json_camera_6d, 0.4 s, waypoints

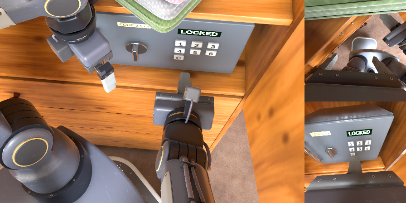R 68 -47 752, 9 -67 74, 100 9 -4, 0. L -113 -71 641, 1 34 94, 64 72 -27, 110. Camera 1630, -1 -33 -94
{"right": {"position": [0.068, -0.047, 0.752], "rotation": [0.035, -0.737, -0.674, 0.995, 0.088, -0.044], "gripper": 0.000}, "left": {"position": [-0.113, -0.071, 0.641], "rotation": [0.771, -0.603, 0.207, 0.637, 0.724, -0.265], "gripper": 0.110}}

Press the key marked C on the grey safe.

{"right": {"position": [0.065, -0.052, 0.785], "rotation": [0.027, -0.674, -0.739, 0.995, 0.088, -0.044], "gripper": 0.000}, "left": {"position": [-0.113, -0.071, 0.641], "rotation": [0.771, -0.603, 0.206, 0.637, 0.724, -0.265], "gripper": 0.110}}
